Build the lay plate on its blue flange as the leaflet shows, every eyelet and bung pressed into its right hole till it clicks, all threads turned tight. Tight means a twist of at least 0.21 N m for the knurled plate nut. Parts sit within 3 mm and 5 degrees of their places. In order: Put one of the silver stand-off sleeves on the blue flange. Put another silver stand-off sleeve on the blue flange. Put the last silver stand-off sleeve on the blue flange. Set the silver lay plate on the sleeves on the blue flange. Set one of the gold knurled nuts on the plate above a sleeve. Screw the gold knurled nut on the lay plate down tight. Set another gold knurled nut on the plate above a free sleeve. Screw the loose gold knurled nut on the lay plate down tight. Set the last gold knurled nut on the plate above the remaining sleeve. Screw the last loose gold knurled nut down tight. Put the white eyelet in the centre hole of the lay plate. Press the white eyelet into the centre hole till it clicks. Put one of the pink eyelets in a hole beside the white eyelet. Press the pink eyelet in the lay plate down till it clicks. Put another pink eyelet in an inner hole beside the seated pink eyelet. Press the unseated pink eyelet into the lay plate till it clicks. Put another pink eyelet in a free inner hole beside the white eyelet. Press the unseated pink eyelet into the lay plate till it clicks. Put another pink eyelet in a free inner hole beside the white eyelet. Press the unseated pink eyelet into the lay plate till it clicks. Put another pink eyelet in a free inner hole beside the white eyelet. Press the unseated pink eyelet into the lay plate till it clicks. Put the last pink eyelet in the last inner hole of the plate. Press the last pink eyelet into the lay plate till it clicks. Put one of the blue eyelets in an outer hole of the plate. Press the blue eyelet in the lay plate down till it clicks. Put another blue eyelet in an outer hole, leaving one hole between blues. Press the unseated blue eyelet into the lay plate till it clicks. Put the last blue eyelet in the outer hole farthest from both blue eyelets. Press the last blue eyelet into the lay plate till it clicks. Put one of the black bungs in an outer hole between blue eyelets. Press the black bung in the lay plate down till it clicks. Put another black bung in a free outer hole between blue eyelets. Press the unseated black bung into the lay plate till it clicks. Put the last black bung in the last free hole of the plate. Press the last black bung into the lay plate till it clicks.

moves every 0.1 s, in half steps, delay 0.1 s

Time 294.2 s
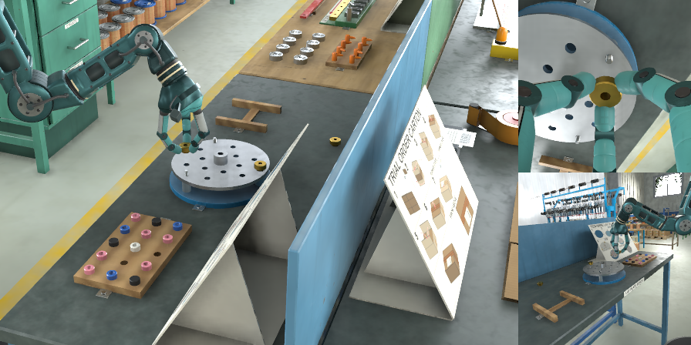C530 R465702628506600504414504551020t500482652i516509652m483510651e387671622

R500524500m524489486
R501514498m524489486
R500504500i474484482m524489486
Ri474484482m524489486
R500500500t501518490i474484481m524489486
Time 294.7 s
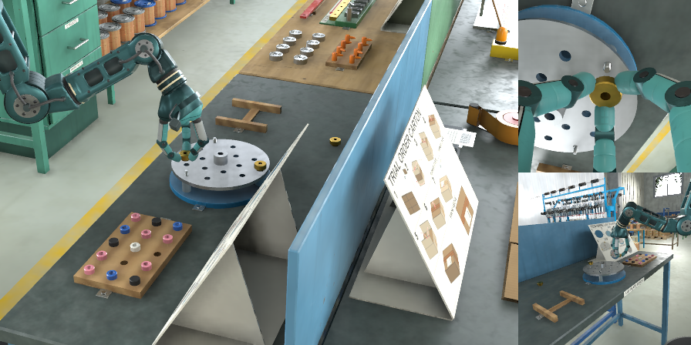C530 R464707628506600504414503551020t500482652i516509652m483510651e385672622

R500502500t501518490i474484481m524489486
R500516500498500499500t501518490i474484481m524489486
R500530500496500499500t501518490i474484481m524490486
R500534500i474484481m524490486
R500530500t501518491i474484481m524490486
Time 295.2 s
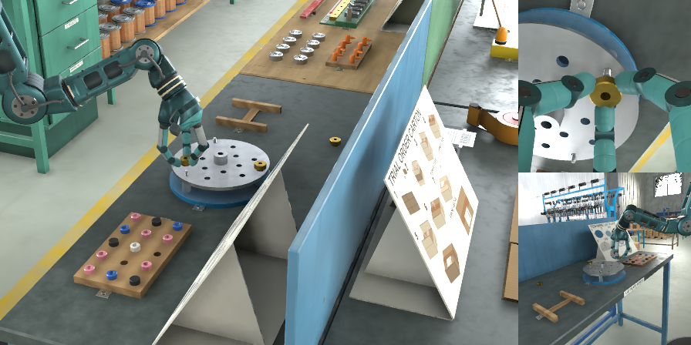C530 R465711628507600502414505551020t500482651i516509652m483510651e384672622

R500526500t501518491i474484481m524490486
R500522500t501518491i474484481m524490486
Rt501518490i474484481m524490486
Rt501518490i474484481m524490486
R498500499t501518490i474484481m524490486
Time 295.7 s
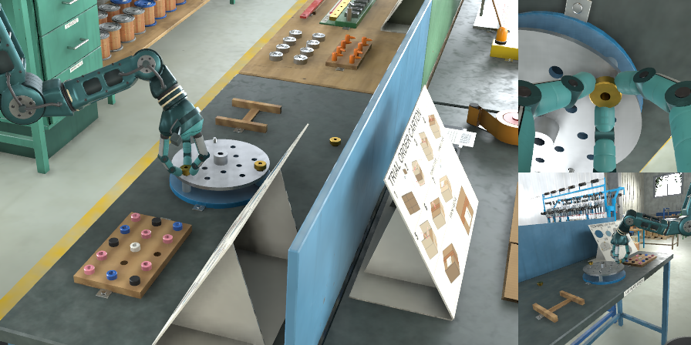C530 R465716628507600502414505551020t500482651i516509652m483510651e383672622

Rt501518490i474484481m524490486
Rt501514493i480487487m519492490
Rt500505498i493495496m507497497
Rt500499500i501500500m499500500
Rt500499500
R500502500500500503500t500498500i501501500m499501500
R500502500498500509500t500498500i502501500m499501500
R502500501497494513500t500494500i506503500m495503500
R500498503496460510500t500490500i508505500m492505500
R499498502499428504500t500492500
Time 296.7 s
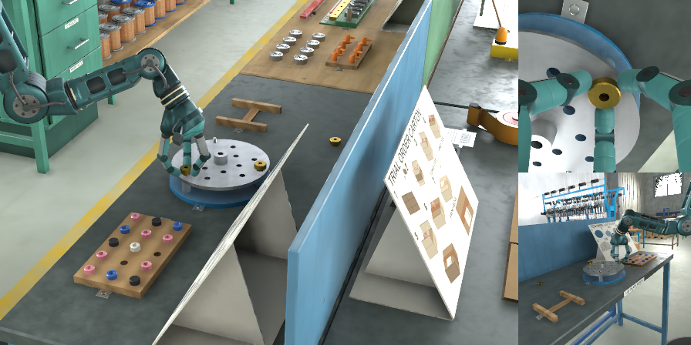C530 R464716628503600501414502551027t500479652i518511652m480511652e385672622

R489500501500442500500m496502500
R479502500500474497500
R477502490
R479500482500500500500m500500501
R473500482t500502500
